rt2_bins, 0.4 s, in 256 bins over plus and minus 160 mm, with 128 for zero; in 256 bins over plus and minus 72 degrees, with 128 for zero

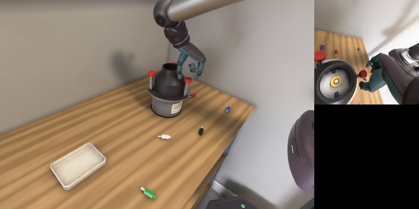R 521 -20 203, 0 0 -100, -74 -67 0, 33, tips 14 13 124, 15 78 125, 7 43 74, -10 40 66, -21 39 59. Base. Camera 307 546 483, 42 -70 -58, -82 -56 8

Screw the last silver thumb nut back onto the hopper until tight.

0 112 128 170 128 128 156 175 128 129 128 128 128 128 128 128 128 128 128 128 128 128 128 128 128 128
